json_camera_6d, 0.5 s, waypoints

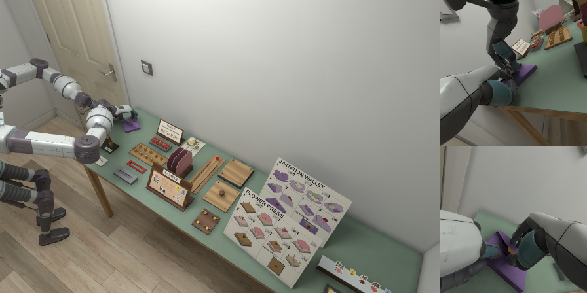R -629 -183 2081, 11 61 79, 79 -53 30, 27, tips 21 34 153, 30 82 154, 6 82 155. L -748 -179 2130, 27 65 71, -96 21 17, 0, tips 44 -96 117, 40 -136 149, 8 -50 80. Base. Camera 1466, 4 -68 -73
{"right": {"position": [-0.629, -0.183, 2.081], "rotation": [-0.599, -0.591, 0.541, 0.793, -0.532, 0.298], "gripper": 0.027, "thumb": [0.021, 0.034, 0.153], "index": [0.030, 0.082, 0.154], "middle": [0.006, 0.082, 0.155]}, "left": {"position": [-0.748, -0.179, 2.130], "rotation": [0.040, 0.726, -0.686, -0.961, 0.215, 0.171], "gripper": 0.000, "thumb": [0.044, -0.096, 0.117], "index": [0.040, -0.136, 0.149], "middle": [0.008, -0.050, 0.080]}, "base": [0.000, 0.000, 0.000]}

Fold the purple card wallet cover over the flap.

{"right": {"position": [-0.622, -0.183, 2.087], "rotation": [-0.599, -0.591, 0.540, 0.793, -0.531, 0.299], "gripper": 0.027, "thumb": [0.021, 0.033, 0.153], "index": [0.030, 0.082, 0.155], "middle": [0.006, 0.082, 0.155]}, "left": {"position": [-0.748, -0.178, 2.129], "rotation": [0.028, 0.725, -0.688, -0.963, 0.204, 0.177], "gripper": 0.000, "thumb": [0.045, -0.096, 0.117], "index": [0.040, -0.135, 0.150], "middle": [0.008, -0.049, 0.081]}, "base": [0.000, 0.000, 0.000]}
